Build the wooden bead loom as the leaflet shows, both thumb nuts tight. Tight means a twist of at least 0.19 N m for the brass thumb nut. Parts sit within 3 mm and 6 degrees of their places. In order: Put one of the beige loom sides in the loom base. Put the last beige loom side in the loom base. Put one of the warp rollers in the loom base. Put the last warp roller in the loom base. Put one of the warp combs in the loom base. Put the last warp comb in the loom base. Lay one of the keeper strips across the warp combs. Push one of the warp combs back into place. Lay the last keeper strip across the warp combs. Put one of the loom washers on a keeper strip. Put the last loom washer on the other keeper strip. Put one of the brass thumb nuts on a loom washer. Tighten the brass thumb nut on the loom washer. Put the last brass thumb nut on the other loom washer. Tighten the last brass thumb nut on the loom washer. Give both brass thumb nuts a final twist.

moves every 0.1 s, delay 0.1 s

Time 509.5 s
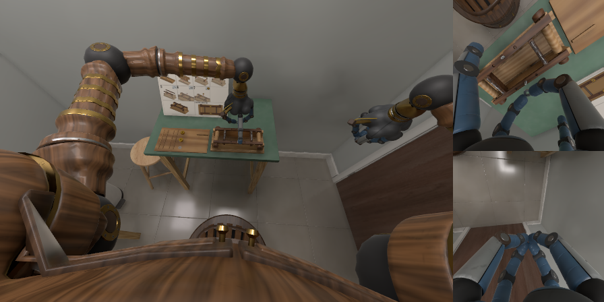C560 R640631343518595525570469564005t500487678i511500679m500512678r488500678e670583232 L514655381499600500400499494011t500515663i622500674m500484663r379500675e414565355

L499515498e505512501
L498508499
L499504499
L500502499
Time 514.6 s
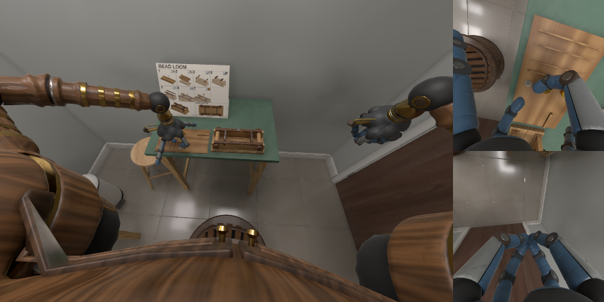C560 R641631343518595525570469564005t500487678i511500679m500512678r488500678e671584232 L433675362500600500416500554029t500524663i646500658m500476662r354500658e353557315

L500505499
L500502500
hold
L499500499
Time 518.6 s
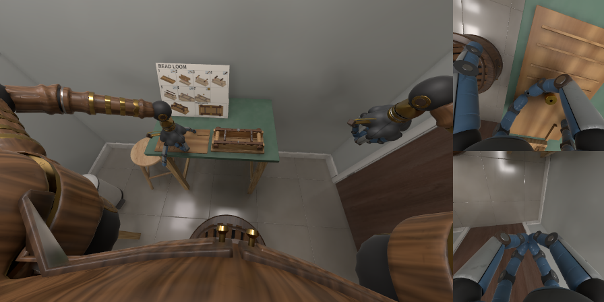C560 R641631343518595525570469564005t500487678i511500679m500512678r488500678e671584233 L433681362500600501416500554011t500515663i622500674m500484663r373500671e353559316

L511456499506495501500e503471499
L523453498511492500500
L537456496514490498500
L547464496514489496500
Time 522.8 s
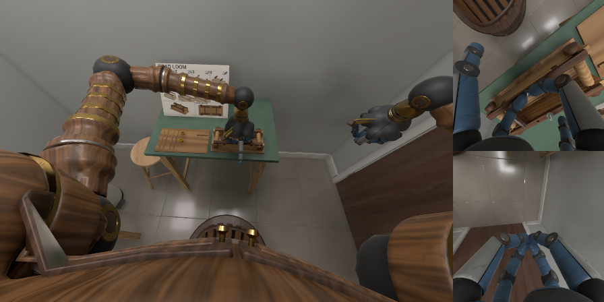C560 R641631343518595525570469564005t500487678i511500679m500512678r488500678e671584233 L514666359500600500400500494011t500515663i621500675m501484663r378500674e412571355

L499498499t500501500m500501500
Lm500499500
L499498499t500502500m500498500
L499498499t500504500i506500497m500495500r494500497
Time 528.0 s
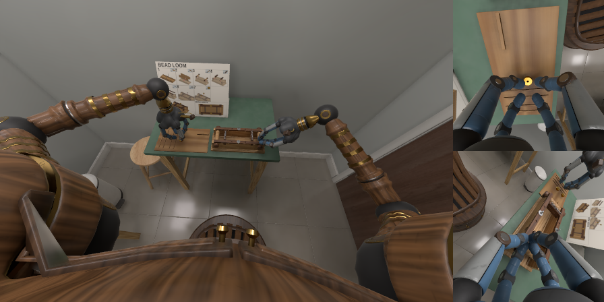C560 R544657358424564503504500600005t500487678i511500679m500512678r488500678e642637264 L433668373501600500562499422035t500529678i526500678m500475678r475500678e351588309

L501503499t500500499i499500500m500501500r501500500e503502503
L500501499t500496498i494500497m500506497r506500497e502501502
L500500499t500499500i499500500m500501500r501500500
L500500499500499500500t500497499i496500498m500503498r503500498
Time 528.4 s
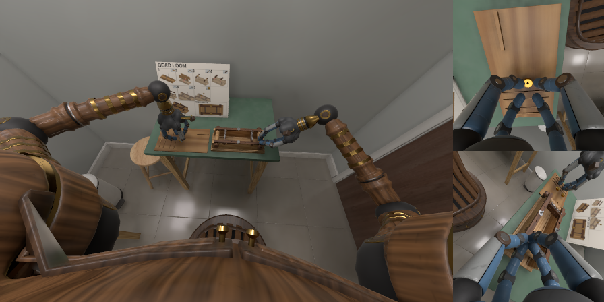C560 R544658358424564503504500600005t500487678i511500679m500512678r488500678e641637264 L433670373500600500562500421029t500527678i523500677m500478677r477500677e351588309

Lt500497499i496500498m500503498r503500498
Lt500500501i504500501m500496501r496500501
Lr495500503
hold
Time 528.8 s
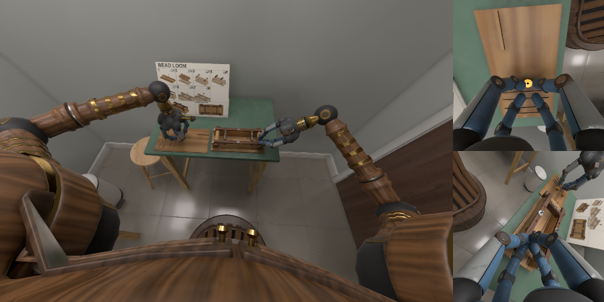C560 R544658358424564503504500600005t500487678i511500679m500512678r488500678e641637264 L433670373500600500563499422031t500526678i525500678m500475678r475500678e351589309

Li502500501m500498501
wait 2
R501500499 L501499499
hold
R501499499 L501499499
hold
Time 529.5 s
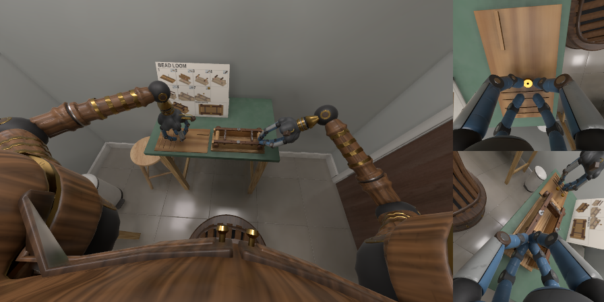C560 R544658358424564503504500600005t500487678i511500679m500512678r488500678e641637264 L433670373500600500563500422034t500527679i527500679m500474679r473500679e351589309

hold
L501508500501501501500
L501517501
L500518501
L500513500
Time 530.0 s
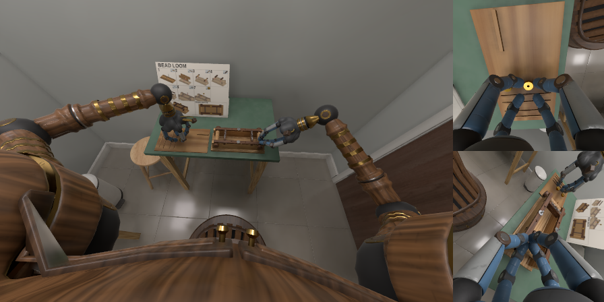C560 R544658358424564503504500600005t500487678i511500679m500512678r488500678e641637264 L433675374499600500562500421034t500527679i527500679m500474679r473500679e352592309

L501506499
hold
hold
Lt500497500i498500500m500502500r503500500
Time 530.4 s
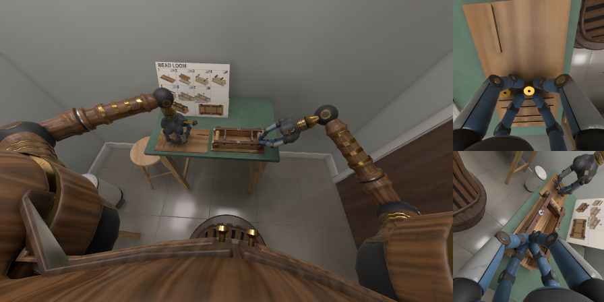C560 R544658358424564503504500600005t500487678i511500679m500512678r488500678e641637264 L433677374500600500562501421034t500527679i527500679m500474679r473500679e352593309

Lt500492500i492500500m500508500r509500500
L500500499t500498500i498500500m500501500r502500499
Lt500496498i493500497m500507497r507500496
Lt500493497i489500495m500511495r511500495
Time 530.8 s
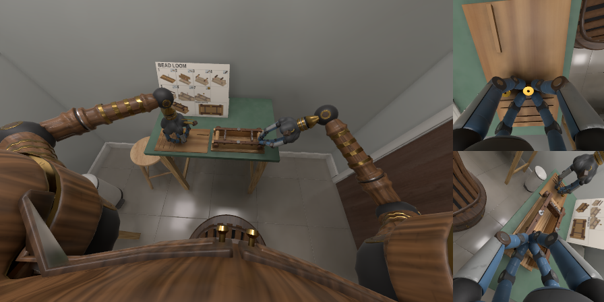C560 R544658358424564503504500600005t500487678i511500679m500512678r488500678e642637264 L433677374500600500562501421024t500522678i522500678m500478678r479500678e352593309

Lt500491497i488500495m500512495r512500495
L500497499t500493497
L500489499r511499495
L501479499e499488504
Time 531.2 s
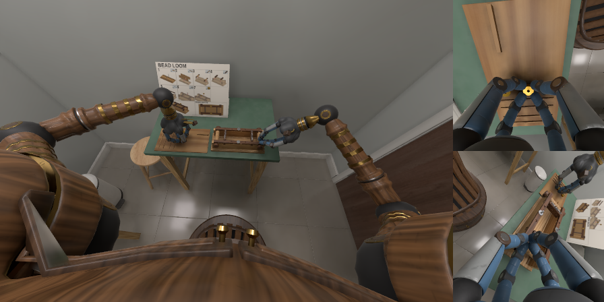C560 R544658358424564503504500600005t500487678i511500679m500512678r488500678e642637264 L433676374500600500562501421020t500520678i520500678m500480678r481500678e352592309

L505466499503497500500e498483504
L512455499507495500500e498481504
L525452499513493499500e501485506
L537456500517491497500e507492511
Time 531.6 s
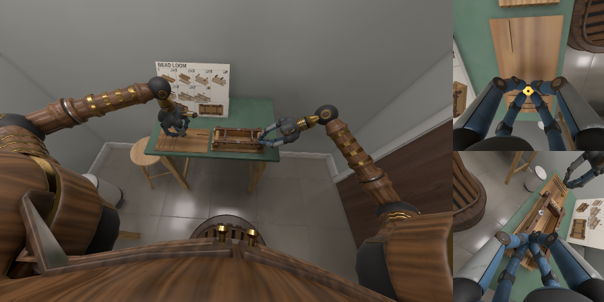C560 R544658358424564503504500600005t500487678i511500679m500512678r488500678e642637264 L439658374500599512567509427020t500520678i520500678m500480678r481500678e351584310

L548465501515490495500e515499520
L555473502512489494500e525504530
L559481503507489493500e533507536
L560487504502489492500e539509538
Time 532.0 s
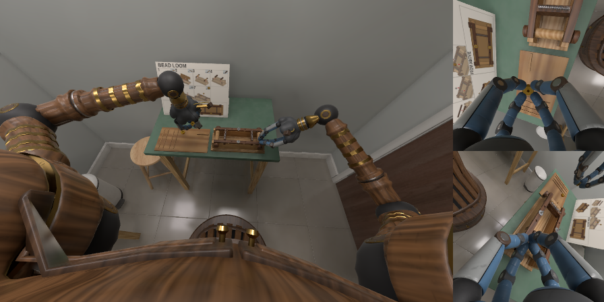C560 R544658358424564503504500600005t500487678i511500679m500512678r488500678e641637264 L462645376504595530579515441020t500520678i520500678m500480678r481500678e361585322

L560491504498489493500e545511539
L560494504495489494500e552510539
L560497504491490497500e557505539
L559500505487490500500e564501538
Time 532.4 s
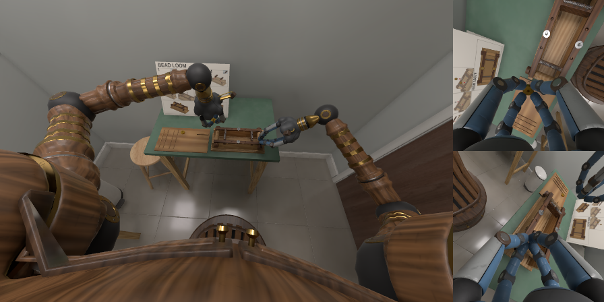C560 R544658358424564503504500600005t500487678i511500679m500512678r488500678e641637264 L489643378507597523589504455020t500520678i520500678m500480678r481500678e383588340

L557503505485491502500i489499495r511501494e569500534
L553507505485493504500e569500528
L542511503490494504500e554502518
L529514502495496502500e536505509
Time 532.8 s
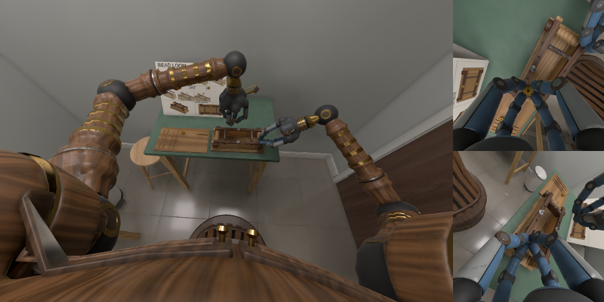C560 R544658358424564503504500600005t500487678i511500679m500512678r488500678e641637263 L511646380500600502594501466020t500520678i520500678m500480678r481501678e411588352

L514514500
L503513499
L498509499501500499500
L498505500
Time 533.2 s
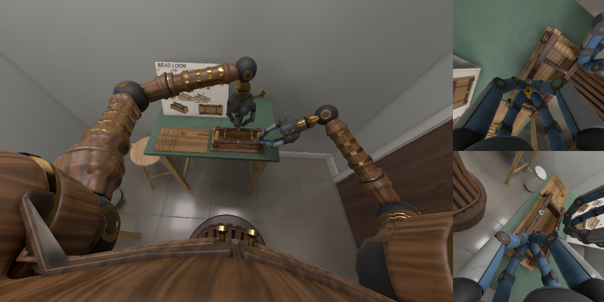C560 R544658358424564503504500600005t500487678i511500679m500512678r488500678e641637264 L515652380499600500594501467020t500520678i520500678m500480678r481501678e416591352

hold
L500501499
L499500499
hold
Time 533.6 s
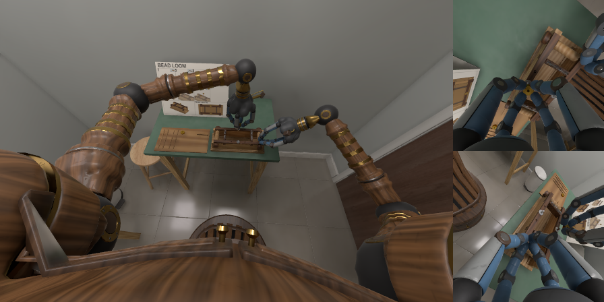C560 R544658358423564503504500600005t500487678i511500679m500512678r488500678e641637263 L516653380500600500594500467020t500520678i520500678m500480678r481501678e415591352

Li489500494r511499494
hold
hold
hold
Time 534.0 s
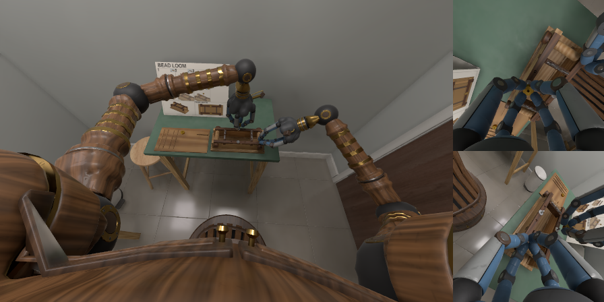C560 R544658358423564503504500600005t500487678i511500679m500512678r488500678e641637263 L515653380500600500594500467020t500520678i520500678m500480678r481500678e415591352

hold
L498499499
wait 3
R499500499
R498502499
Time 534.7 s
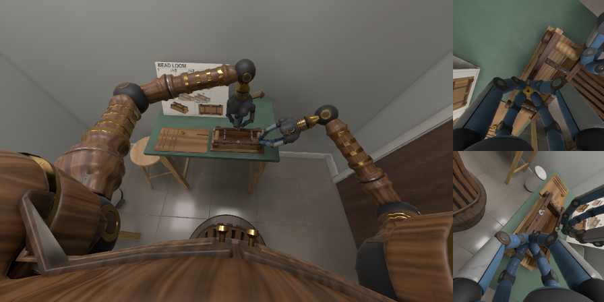C560 R544658358423564503504500600005t500487678i511500679m500512678r488500678e641637263 L515653380500600500594500467020t500520678i520500678m500480678r481500678e415591352

R498502499
hold
R499500499
R499501499
hold
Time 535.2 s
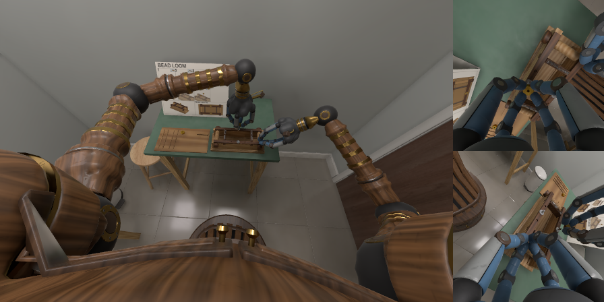C560 R544659358423564503504500600005t500487678i511500679m500512678r488500678e641638263 L515653380500600500594500467020t500520678i520500678m500480678r481500678e415591352

hold
hold
R499501499 L498501499500499500500
L498503499
R498501499 L498504499
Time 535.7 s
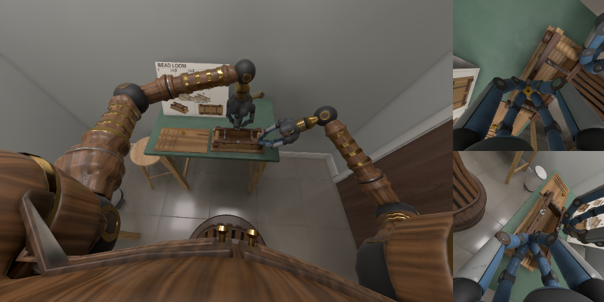C560 R544659358424564503504500600005t500487678i511500679m500512678r490500677e641638263 L515654380500600500595500468020t500520678i520500678m500480678r481500678e415592352

L498504499
R498501499 L498504499
L499504499
L499504499
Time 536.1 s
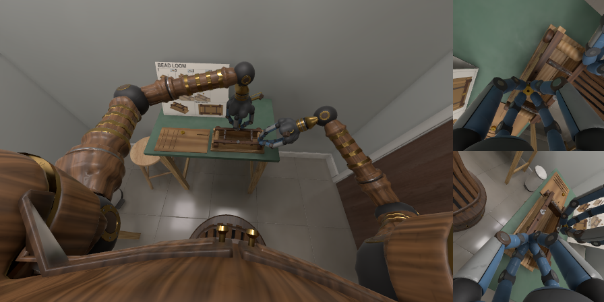C560 R544659358424564503505500600005t500487678i511500679m500512679r490500677e641638263 L515656381500600500595500468020t500520678i520500678m500480678r481500678e415593352

R499502499 L499504499t500495497r512500493
Rm500496498r501500499 L499504499
R498501499 L499504500
Rm500496498 L498502500
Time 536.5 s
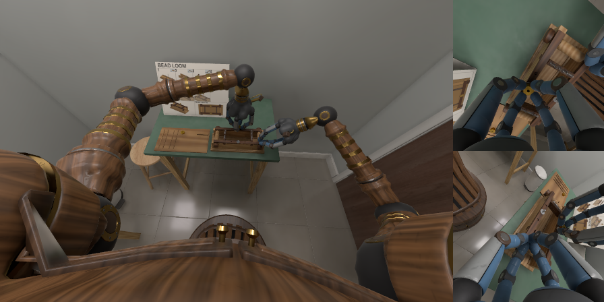C560 R544659358424564503505500600005t500487678i511500679m500512679r490500677e640638263 L515658381500600500595500468020t500520678i520500678m500481678r481501678e415594351

hold
hold
R498502499 L499500500500519500500e500493502
L499500500500539500500t500489495i483499491m500514493r518499490
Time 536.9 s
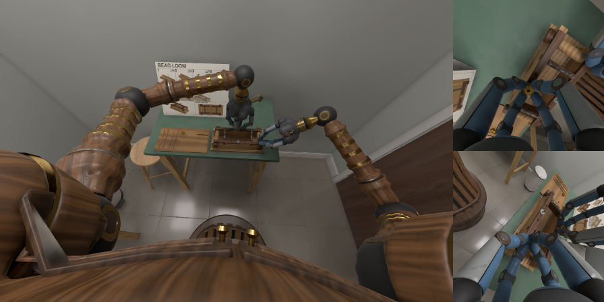C560 R544659358424564503505500600005t500487678i511500679m501512679r490500676e640638263 L515658381500600500590500457020t500520678i520500678m500481678r481501678e415593352

Rt500502499 L498500499500546500500t500486492i479499487m500519489r523499486e500488503
Rr500501500 L498500499500547499500
Rm501497498 L499500500500547499500i478500487
Rt500501499 L498500499500547500500e500491502
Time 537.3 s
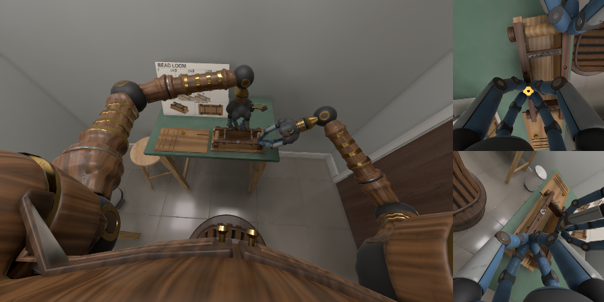C560 R544659358424564503505500600005t500487678i511500679m501512679r491500676e640638263 L515658381500600500548500412018t500519678i520500678m499481677r482501677e414590353

Rr499501500 L498500499500546500500m501519489
L499500499500546500500e501491502
L498500499500546500500
L498500499500546500500e502492502
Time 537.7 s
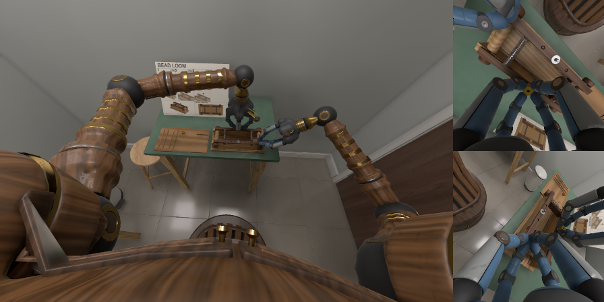C560 R544659358424564503505500600006t500487678i511500679m501513679r491500676e640638263 L515658381500600500470500405018t500519677i520500678m500481678r482501677e414585353

L498500499500546500500
L499499499500547500500e503492502
L498500499500547500500
L498500499500546500500
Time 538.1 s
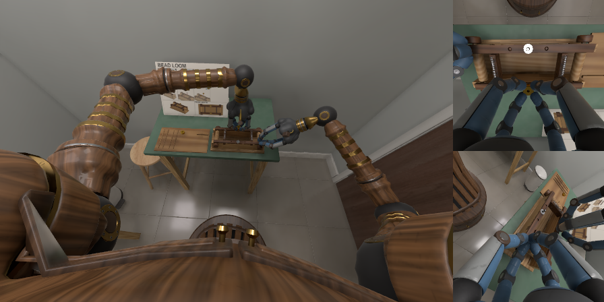C560 R544659358424564503504500600006t500487678i511500679m501513679r491500676e640638263 L515658381500600500415501448018t500519677i520500678m500481678r482501677e414581354

L498499499500546500500e504493502
L498500499500546501500
R499502499t500501499 L499500499500546500500t500488494i479502487m501521488r523499486e502495501
L498500499500546500500
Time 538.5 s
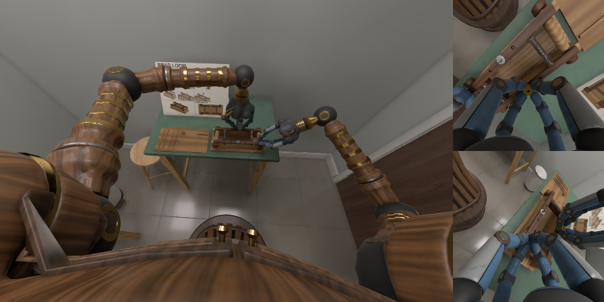C560 R544660358424564503504500600006t500487678i511500679m501513679r491500676e640638263 L515658381500600500401500516018t500519677i519500678m500481678r482501677e414579354

Rr498501501 L498500499500546500500e502495501
L498500499500546500500
L498500499501546500500e502496501
L498500499501546500500
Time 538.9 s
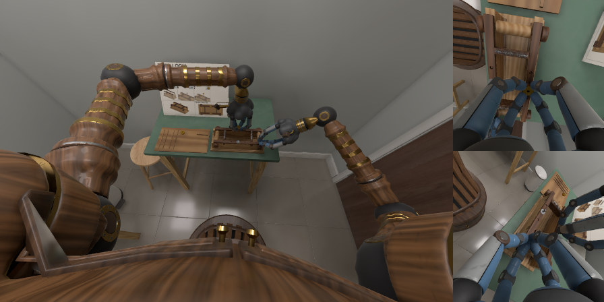C560 R544660358424564503504500600007t500486678i511499679m501513679r492500675e640638263 L515658381500600500436500577018t500519678i519500677m500481678r482500677e414576355

L498500499500547500500e502495501
L498500499500547500500
L498500499500546500500e503496501
L498500499500546500500
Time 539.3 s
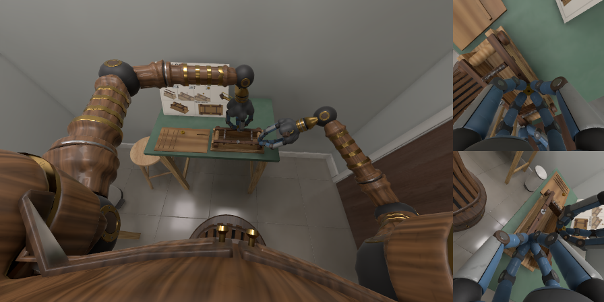C560 R544660358424564503504500600007t500486678i511499679m501513679r492500675e640638263 L515658380500600500503500600018t500519678i519500677m500481677r482501677e414574355

L498500499501546500500e503496501
L498500499501546500500
L498500500500546500500
L498500500500546500500e500499500
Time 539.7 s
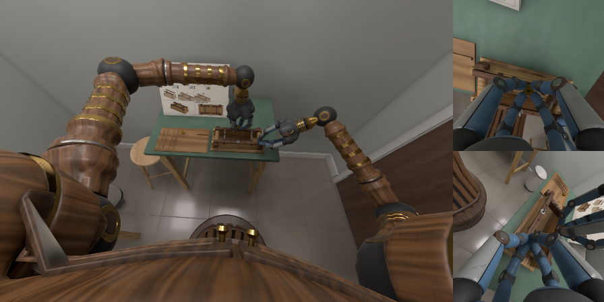C560 R544660358424564503504500600007t500486678i511499679m501513679r492500675e640638263 L515658380500600500567500574018t500520678i519501677m500482677r482501677e415573355

L498500500500540500500
Rt500501499 L498500500500523500500
R498502500
hold
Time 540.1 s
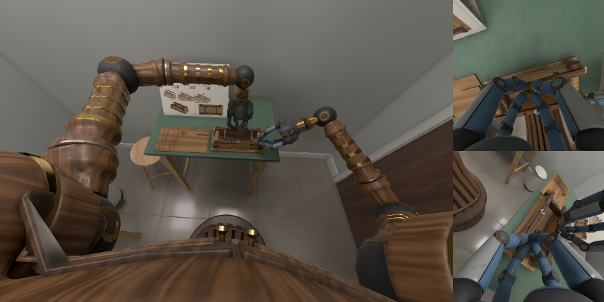C560 R544660358424564503504500600007t500486678i511499678m502513679r492500675e640638263 L515658380500600500590500543018t500520678i519501677m500482677r482501677e415572355

hold
L498500499500497500500t500491495i486500493m500513493r515499492
L499500499500495500500t500498499i497500498m500503498r504500498
L499500500500492500500t500501500i501500500m500499500r499500500e503498501
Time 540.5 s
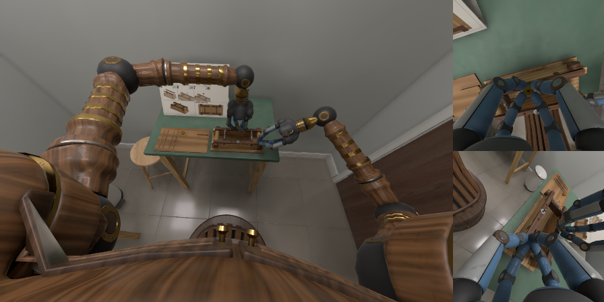C560 R544660358424564503505500600007t500486678i511499678m502513679r492500675e640638263 L515658380500600500589500546019t500520678i520501678m500481678r481501678e415572355

Rr497502502 L499500500500488500500t500501500m500499500r499500500
L498500499500480500500t500502500i501500500m500498500r498500500
L499500499500471500500t500502500i502499500m499498500
L499500499500462500500t500502499r499501499e502505500
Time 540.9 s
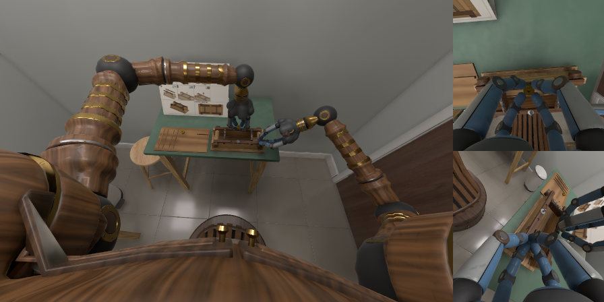C560 R544659358424564503505500600007t500486678i511499678m502513679r492500675e640638264 L515658380500600499575500566024t500523679i522501678m500479678r478500678e415571355

L499499500501456500500r499501499
L499499500501454500500m500499500e501503500
L499499499500454500500
L500499499500454500500e501503500
